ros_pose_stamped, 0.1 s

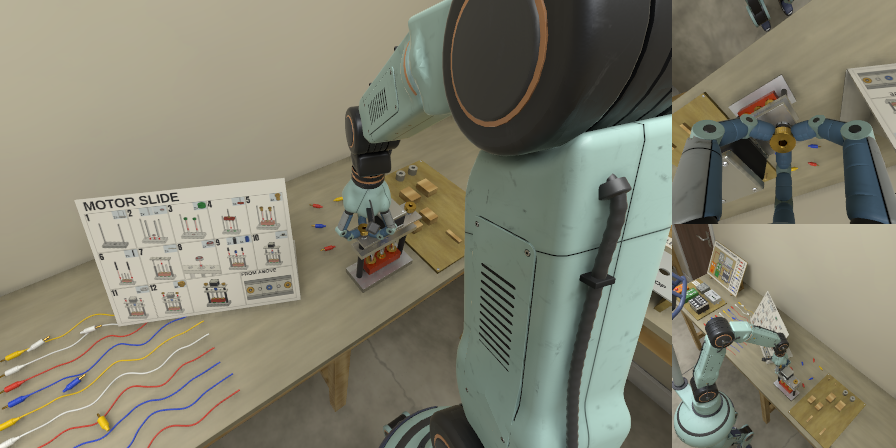R 379 -126 175, -1 0 -100, 87 50 -1, 19, tips 0 -19 131, 15 8 131, -14 8 131. Base. Camera 38 166 697, 56 -37 -74, -55 -84 0
pose: {position: {x: 0.3791, y: -0.1259, z: 0.1750}, orientation: {x: -0.500, y: -0.866, z: 0.002, w: 0.002}}
gripper: {position: 0.0192}
thumb: {thumb_x: 0.0000, thumb_y: -0.0192, thumb_z: 0.1307}
index: {index_x: 0.0150, index_y: 0.0083, index_z: 0.1310}
middle: {middle_x: -0.0144, middle_y: 0.0080, middle_z: 0.1313}
base: {forward: 0.0000, left: 0.0000, turn_left: 0.000}

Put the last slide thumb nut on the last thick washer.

pose: {position: {x: 0.3783, y: -0.1253, z: 0.1729}, orientation: {x: -0.500, y: -0.866, z: 0.002, w: 0.003}}
gripper: {position: 0.0178}
thumb: {thumb_x: 0.0000, thumb_y: -0.0199, thumb_z: 0.1306}
index: {index_x: 0.0155, index_y: 0.0088, index_z: 0.1309}
middle: {middle_x: -0.0145, middle_y: 0.0084, middle_z: 0.1313}
